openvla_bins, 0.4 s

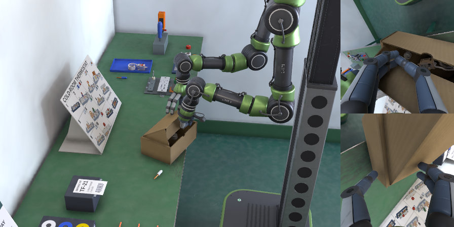R 17 -1 2136, -29 95 -8, -33 -17 -93, 86, tips 0 -52 146, 12 51 146, -12 51 146. L 73 42 2054, 3 41 91, -52 79 -33, 0, tips 0 3 145, 12 -5 146, -12 -5 146. Base. Camera 2068, 0 -84 -54

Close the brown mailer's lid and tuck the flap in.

126 128 129 128 128 128 143 128 128 128 128 125 129 128 128 128 128 129 129 128 128 128 1 128 128 128 128 128 128 128 128 128 128 128 128
